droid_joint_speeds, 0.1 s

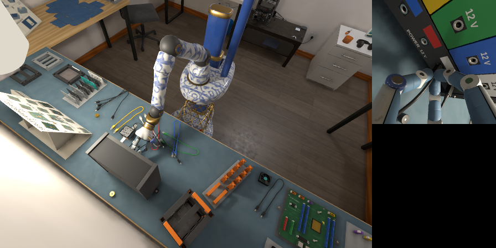R joints 17 48 12 106 2 -31 49, 717 -79 70, 85 -7 -53, 19 -89 42, 3, tips 0 -10 146, 7 4 145, -8 6 146. Torso joints 516. Base. Camera 937 270 953, -49 -18 -85, -44 90 7

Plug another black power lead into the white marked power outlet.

[0.02, -0.09, 0.01, 0.13, -0.01, -0.04, 0.01, 1.00, 0.000, -0.015, 0.002, 0.015, 0.014, 0.005, -0.014, 0.010, 0.006, 0.000, -0.004, 0.000, 0.00]
